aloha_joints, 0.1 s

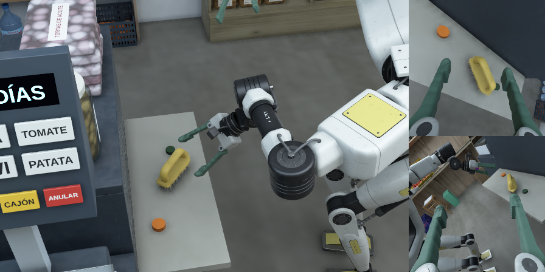R joints 83 66 -36 103 -57 48 -101, 548 -257 367, 3 97 -26, 89 -14 -43, 124. L joints 111 42 -83 119 -83 -52 22, 651 256 186, 68 4 -73, 49 -77 42, 101. Torso joints 348. Camera 516 1333 1292, 7 -72 -69, -100 -9 0
[1.929, 0.730, -1.442, 2.083, -1.444, -0.900, 0.384, 0.81, 1.440, 1.146, -0.637, 1.791, -0.988, 0.831, -1.768, 1.00, 0.348]

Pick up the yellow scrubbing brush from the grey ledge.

[2.027, 0.602, -1.545, 1.932, -1.455, -0.758, 0.561, 0.71, 1.440, 1.146, -0.635, 1.794, -0.988, 0.830, -1.765, 1.00, 0.348]
